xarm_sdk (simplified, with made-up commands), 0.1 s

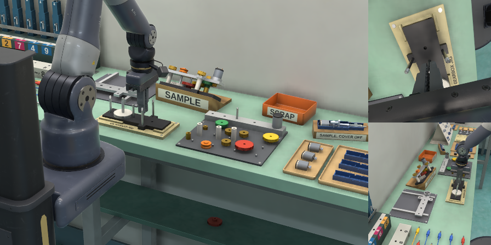R 384 -23 54, 1 0 -100, -100 0 -1, 4. Base. Camera -1055 -851 782, 82 39 -42, 44 -90 1
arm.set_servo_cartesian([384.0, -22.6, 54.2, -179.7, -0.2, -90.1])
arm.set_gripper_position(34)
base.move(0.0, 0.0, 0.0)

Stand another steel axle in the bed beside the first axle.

arm.set_servo_cartesian([383.5, -22.5, 51.9, -180.2, -0.3, -90.1])
arm.set_gripper_position(126)
base.move(0.1, 0.0, 0.0)
